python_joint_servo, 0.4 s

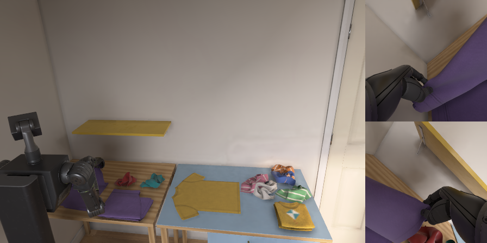R joints 15 0 -26 120 -21 -81 25, 531 -72 977, 37 -2 -93, 93 -5 37, 0, tips 14 40 101, 21 50 106, 7 48 106, -11 40 103, -23 41 92. L joints 2 21 7 110 16 -56 7, 541 332 886, 33 3 -94, -94 -9 -33, 0, tips 18 -40 102, 18 -52 107, 1 -44 105, -11 -39 102, -23 -40 91. Torso joints 760. Base. Camera -990 -876 1906, 93 12 -36, 11 -99 -5
right.servo_j([0.253, -0.008, -0.462, 2.098, -0.369, -1.412, 0.435])
right.gripper.move(0.000)
right.move_thumb(0.014, 0.040, 0.101)
right.move_index(0.021, 0.050, 0.106)
right.move_middle(0.007, 0.048, 0.106)
right.move_ring(-0.011, 0.040, 0.103)
right.move_little(-0.023, 0.041, 0.092)
left.servo_j([0.030, 0.364, 0.123, 1.915, 0.281, -0.984, 0.118])
left.gripper.move(0.000)
left.move_thumb(0.018, -0.040, 0.102)
left.move_index(0.018, -0.052, 0.107)
left.move_middle(0.001, -0.044, 0.105)
left.move_ring(-0.011, -0.039, 0.102)
left.move_little(-0.023, -0.040, 0.091)
torso.move(0.760)
base.move(0.000, 0.000, 0.000)

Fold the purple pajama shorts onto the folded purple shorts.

right.servo_j([0.252, -0.007, -0.462, 2.100, -0.369, -1.413, 0.434])
right.move_thumb(0.018, 0.067, 0.083)
right.move_index(0.016, 0.026, 0.095)
right.move_middle(0.004, 0.034, 0.099)
right.move_little(-0.024, 0.042, 0.092)
left.servo_j([0.029, 0.364, 0.124, 1.916, 0.281, -0.984, 0.118])
left.move_thumb(0.018, -0.068, 0.083)
left.move_index(0.016, -0.024, 0.094)
left.move_middle(0.004, -0.034, 0.100)
